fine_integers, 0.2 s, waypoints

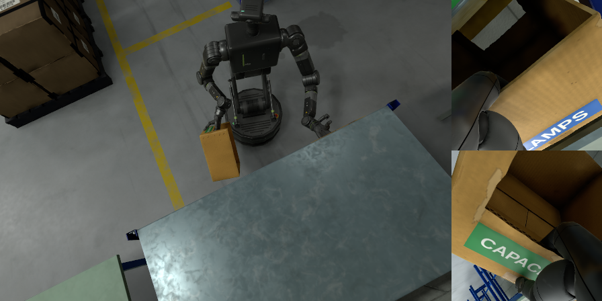R 348 -370 746, 21 -95 -24, 82 30 -49, 0, tips 14 37 123, 20 50 125, 4 53 124, -13 54 123, -28 88 110. L 574 339 946, 28 9 96, -90 -32 29, 55, tips 15 6 124, 21 -63 125, 4 -65 125, -12 -66 122, -28 -85 109. Base. Camera 1020 -164 2123, -35 -6 -94, 13 98 -12
34799,-37016,74623,8124,18587,-12868,0,1365,3721,12335,2021,5043,12543,355,5276,12418,-1289,5370,12323,-2820,8835,10954,57378,33898,94645,2074,2794,18920,5503,1538,616,12419,2076,-6253,12534,431,-6521,12534,-1223,-6573,12159,-2756,-8511,10942,0,0,0

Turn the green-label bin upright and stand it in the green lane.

34685,-35987,73078,9967,19872,-10713,0,1942,6788,10799,1938,3279,11713,437,4591,12048,-1111,4264,11799,-2784,8882,10967,53311,32385,94830,1497,1966,19178,5061,1533,555,12421,2076,-5753,12534,431,-6021,12534,-1223,-6073,12159,-2742,-8466,10944,-2,1,0
